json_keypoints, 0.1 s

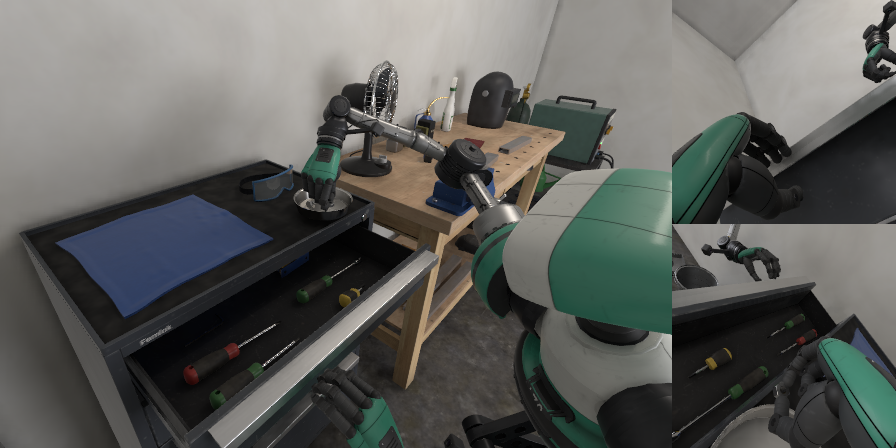R 478 -414 1018, 0 -1 -100, 33 94 -1, 4, tips 18 33 106, 19 60 108, 7 45 65, -10 42 57, -22 41 52. L 485 -35 893, 71 -69 -17, -12 12 -99, 36, tips 15 -22 125, 21 -72 125, 4 -72 126, -13 -73 122, -27 -75 109. Camera 523 317 1398, -8 -86 -50, -100 7 4
{"right": {"points": [478.3, -413.6, 1138.3, 474.1, -425.8, 1018.4, 482.2, -402.7, 1018.2], "thumb": [17.7, 32.8, 106.1], "index": [18.6, 59.8, 107.7], "middle": [6.6, 44.8, 64.7], "ring": [-10.4, 41.7, 57.4], "little": [-21.7, 41.4, 51.8]}, "left": {"points": [400.7, 48.1, 912.6, 482.1, -31.3, 865.3, 488.6, -37.8, 920.1], "thumb": [14.7, -21.6, 124.7], "index": [20.9, -72.2, 125.3], "middle": [4.4, -72.2, 125.7], "ring": [-12.7, -73.0, 121.5], "little": [-27.5, -75.0, 109.3]}}

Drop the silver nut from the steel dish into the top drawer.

{"right": {"points": [483.4, -361.0, 1138.1, 479.6, -371.0, 1018.1, 487.0, -352.4, 1018.0], "thumb": [17.7, 34.8, 104.9], "index": [18.9, 56.3, 106.3], "middle": [6.6, 44.8, 64.8], "ring": [-10.1, 41.5, 57.6], "little": [-21.3, 41.0, 51.9]}, "left": {"points": [400.7, 48.2, 912.5, 482.1, -31.2, 865.3, 488.6, -37.8, 920.0], "thumb": [14.6, -21.7, 124.7], "index": [20.9, -72.8, 125.3], "middle": [4.4, -72.4, 125.8], "ring": [-12.4, -72.9, 121.6], "little": [-27.6, -75.7, 109.2]}}
